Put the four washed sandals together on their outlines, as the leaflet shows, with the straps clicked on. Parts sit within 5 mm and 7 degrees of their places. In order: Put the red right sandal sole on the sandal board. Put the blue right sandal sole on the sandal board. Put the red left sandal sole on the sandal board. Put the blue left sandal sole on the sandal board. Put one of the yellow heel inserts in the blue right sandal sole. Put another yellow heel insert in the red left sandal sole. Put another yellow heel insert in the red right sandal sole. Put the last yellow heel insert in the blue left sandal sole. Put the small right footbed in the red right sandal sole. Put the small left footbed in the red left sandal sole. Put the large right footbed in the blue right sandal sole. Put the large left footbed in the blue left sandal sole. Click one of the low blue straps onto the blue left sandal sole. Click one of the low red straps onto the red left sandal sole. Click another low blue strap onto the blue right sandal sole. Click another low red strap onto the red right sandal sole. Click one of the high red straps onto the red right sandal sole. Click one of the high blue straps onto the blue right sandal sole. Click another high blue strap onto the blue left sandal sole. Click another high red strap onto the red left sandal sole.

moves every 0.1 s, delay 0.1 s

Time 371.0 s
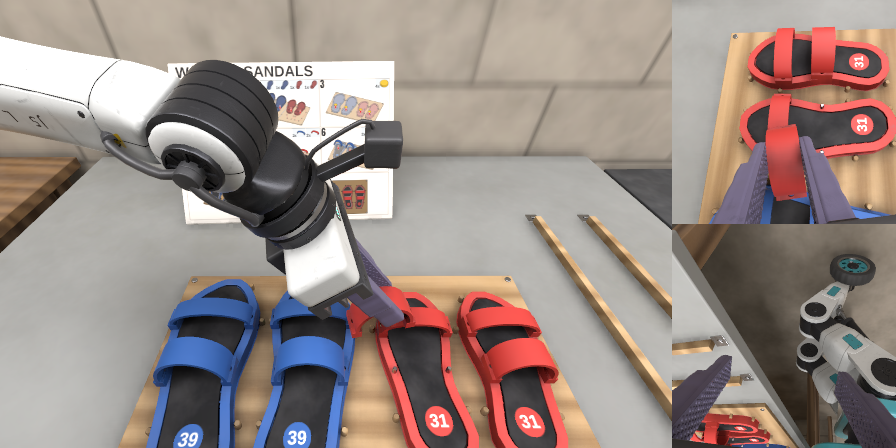C542 R640586227443579522463500407103e620528164 L517581303550586511515504401031e410515306

L520508482498509500500
L510504490499505500500
L505501497
hold
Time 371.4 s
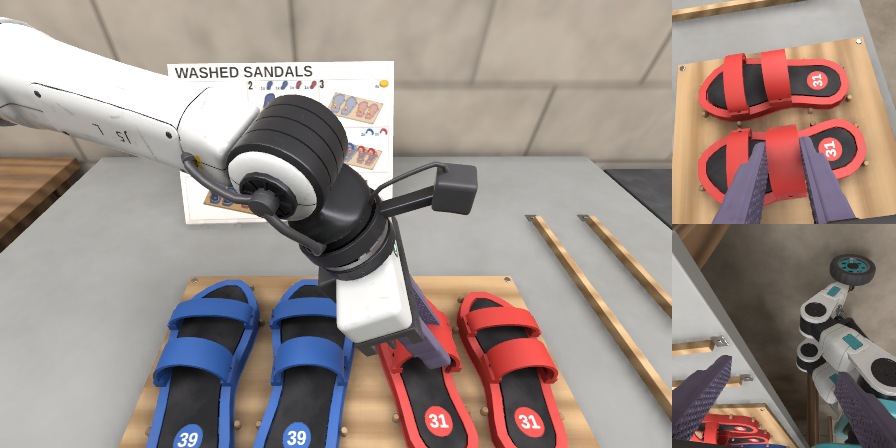C542 R640586227443579522463500407103e620528164 L527584294551586501500500400031e420515311

L500500500
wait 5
L499500501
hold
hold
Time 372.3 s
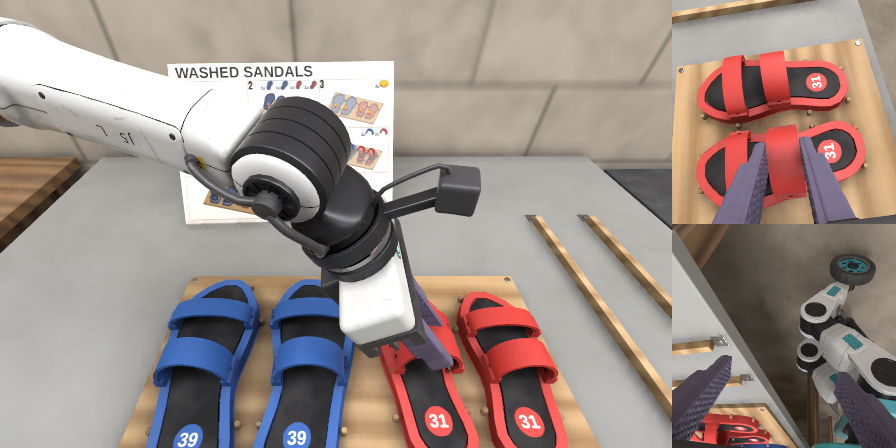C542 R640586227443579522463500407103e620528164 L528584294551586501500500400031e420515311

hold
L501507500
L501513500499500501500
L501514500
